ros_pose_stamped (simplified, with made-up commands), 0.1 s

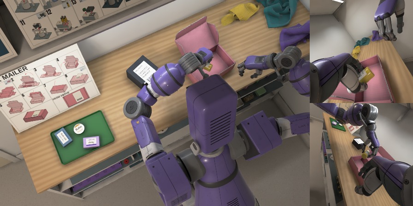R 321 -356 169, 0 0 -100, 76 65 0, 31, tips 15 24 124, 23 70 125, 6 70 125, -10 40 67. L 463 -221 143, 4 -13 -99, -42 90 -14, 30, tips 14 -24 124, 23 -70 125, 6 -68 124, -10 -43 56. Base. Camera -16 302 1367, 32 -18 -93, -46 -89 1
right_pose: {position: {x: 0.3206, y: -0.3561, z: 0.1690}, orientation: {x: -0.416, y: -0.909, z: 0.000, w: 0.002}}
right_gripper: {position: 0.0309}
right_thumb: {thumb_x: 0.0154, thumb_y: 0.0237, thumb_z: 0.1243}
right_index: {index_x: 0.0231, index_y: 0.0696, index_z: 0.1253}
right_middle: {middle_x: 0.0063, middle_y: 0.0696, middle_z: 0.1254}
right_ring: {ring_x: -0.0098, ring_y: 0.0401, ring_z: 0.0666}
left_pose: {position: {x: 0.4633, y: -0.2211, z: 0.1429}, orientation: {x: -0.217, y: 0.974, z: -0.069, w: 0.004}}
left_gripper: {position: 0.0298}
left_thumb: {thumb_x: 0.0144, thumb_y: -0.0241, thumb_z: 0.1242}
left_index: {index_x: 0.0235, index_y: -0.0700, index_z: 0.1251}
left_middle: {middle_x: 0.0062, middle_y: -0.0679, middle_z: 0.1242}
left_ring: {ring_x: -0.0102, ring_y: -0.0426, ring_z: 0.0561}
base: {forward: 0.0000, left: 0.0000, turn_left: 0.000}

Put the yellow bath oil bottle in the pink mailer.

right_pose: {position: {x: 0.3204, y: -0.3560, z: 0.1694}, orientation: {x: -0.416, y: -0.909, z: -0.001, w: 0.001}}
right_gripper: {position: 0.0310}
right_thumb: {thumb_x: 0.0153, thumb_y: 0.0237, thumb_z: 0.1243}
right_middle: {middle_x: 0.0063, middle_y: 0.0692, middle_z: 0.1254}
right_ring: {ring_x: -0.0098, ring_y: 0.0401, ring_z: 0.0665}
left_pose: {position: {x: 0.4734, y: -0.2810, z: 0.1410}, orientation: {x: -0.131, y: 0.987, z: -0.090, w: 0.004}}
left_gripper: {position: 0.0151}
left_thumb: {thumb_x: 0.0175, thumb_y: -0.0510, thumb_z: 0.1153}
left_index: {index_x: 0.0220, index_y: -0.0560, index_z: 0.1211}
left_middle: {middle_x: 0.0057, middle_y: -0.0560, middle_z: 0.1193}
left_ring: {ring_x: -0.0102, ring_y: -0.0421, ring_z: 0.0562}
base: {forward: 0.0000, left: -0.0001, turn_left: 0.000}
